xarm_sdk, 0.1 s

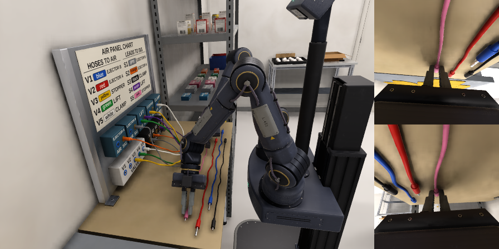R 385 -188 867, 12 -70 -71, 99 17 0, 11. L 383 338 867, 0 64 -77, -100 -1 0, 11. Base. Camera 212 873 1441, 24 -88 -42, -97 -23 -7
right.set_servo_cartesian([385.0, -188.4, 867.0, 180.0, 44.9, 99.9])
right.set_gripper_position(87)
left.set_servo_cartesian([382.7, 337.8, 867.3, -179.7, 40.0, -89.1])
left.set_gripper_position(87)
base.move(0.0, 0.0, 0.0)

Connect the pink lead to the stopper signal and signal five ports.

right.set_servo_cartesian([384.8, -188.1, 878.3, 180.1, 44.9, 100.5])
right.set_gripper_position(0)
left.set_servo_cartesian([383.3, 337.4, 879.4, -179.8, 40.0, -89.6])
left.set_gripper_position(0)
base.move(-0.2, 0.0, 0.0)
